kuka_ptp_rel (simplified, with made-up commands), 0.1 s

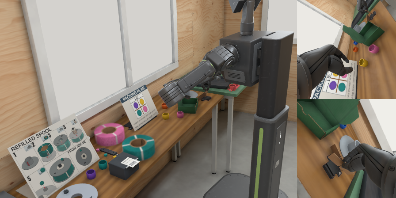R joints 19 60 -46 106 37 -43 14, 482 -291 74, 8 -16 -98, 88 48 0, 0, tips 12 34 104, 18 44 106, 3 44 104, -8 34 48, -18 35 43. L joints 31 70 -67 131 9 -33 35, 428 174 158, 42 0 -91, -60 75 -28, 7, tips 13 -25 104, 13 -53 105, 5 -37 63, -8 -34 56, -18 -33 50. Torso joints 728. Base. Camera -648 1423 871, 66 -65 -38, -72 -69 -7

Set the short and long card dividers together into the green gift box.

R: PTP_REL {A1 2.18, A2 0.40, A3 -1.88, A4 -1.30, A5 6.19, A6 1.30, A7 -8.07}
